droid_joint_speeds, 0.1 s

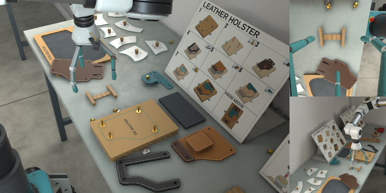R joints 82 18 -109 102 -103 68 116, 376 53 76, 0 5 -100, -88 48 3, 142, tips 0 -77 200, 67 39 200, -67 38 200. Torso joints 410. Base. Camera 133 -782 704, 36 67 -64, 88 -47 0

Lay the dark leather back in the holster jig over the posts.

[-0.12, -0.44, 0.13, -0.51, 0.07, -0.03, -0.17, 0.09, 0.000, 0.000, 0.000, 0.000, 0.000, 0.000, 0.000, 0.000, 0.000, 0.000, 0.000, 0.000, 0.00]
